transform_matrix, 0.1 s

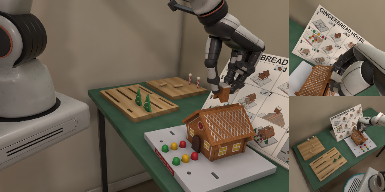R 410 -393 989, 1 -1 -100, 86 -51 1, 19, tips 21 44 176, 34 84 178, 8 85 178, -14 60 80, -31 60 72. Base. Camera -176 -561 1181, 75 55 -37, 60 -80 3
matrix: 0.512 0.859 0.008 0.410 0.859 -0.512 -0.013 -0.393 -0.007 0.013 -1.000 0.989; gripper: 0.019; thumb: 0.021 0.044 0.176; index: 0.034 0.084 0.178; middle: 0.008 0.085 0.178; ring: -0.014 0.060 0.080; little: -0.031 0.060 0.072
base: 0.000 0.000 0.000

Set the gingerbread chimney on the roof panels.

matrix: 0.513 0.858 0.003 0.406 0.858 -0.513 -0.020 -0.397 -0.016 0.013 -1.000 0.976; gripper: 0.004; thumb: 0.022 0.056 0.173; index: 0.033 0.078 0.176; middle: 0.008 0.080 0.176; ring: -0.015 0.061 0.079
